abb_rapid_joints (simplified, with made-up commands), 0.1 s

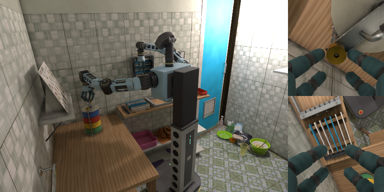R joints 118 19 -85 91 -63 103 113, 404 -20 450, 0 0 -100, -80 60 1, 22, tips 19 -19 131, 19 19 131, -19 19 131, -19 -19 131. L joints 76 45 -55 48 66 -101 -74, 581 450 257, 0 0 -100, -31 95 0, 29, tips 18 23 131, 19 -23 131, -19 -22 131, -19 22 131. Torso joints 757. Base. Camera -806 987 817, 71 -60 -37, -66 -75 -5
T_ROB_R: MoveAbsJ [117.7,19.5,-84.8,91.3,-62.8,102.7,112.7], v10, fine, tool0;
T_ROB_R: g_MoveTo 22.3;
T_ROB_R: Set_thumb [18.5,-19.1,130.7];
T_ROB_R: Set_index [18.6,19.4,131.3];
T_ROB_R: Set_middle [-18.6,19.1,130.8];
T_ROB_R: Set_ring [-18.6,-19.1,131.0];
T_ROB_L: MoveAbsJ [76.4,44.6,-55.5,48.1,65.6,-101.5,-74.0], v10, fine, tool0;
T_ROB_L: g_MoveTo 29.0;
T_ROB_L: Set_thumb [18.2,22.5,131.2];
T_ROB_L: Set_index [18.6,-22.6,130.7];
T_ROB_L: Set_middle [-18.6,-22.1,130.7];
T_ROB_L: Set_ring [-18.6,22.0,130.6];
Set_torso [756.6];
Set_base [0.0,0.0,0.0];

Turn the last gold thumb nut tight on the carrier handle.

T_ROB_R: Set_thumb [18.5,-19.9,130.8];
T_ROB_R: Set_middle [-18.6,18.5,130.8];
T_ROB_R: Set_ring [-18.6,-19.5,131.0];
T_ROB_L: g_MoveTo 19.8;
T_ROB_L: Set_thumb [18.3,17.6,131.0];
T_ROB_L: Set_index [18.6,-18.6,130.7];
T_ROB_L: Set_middle [-18.6,-17.2,130.6];
T_ROB_L: Set_ring [-18.6,18.0,131.2];
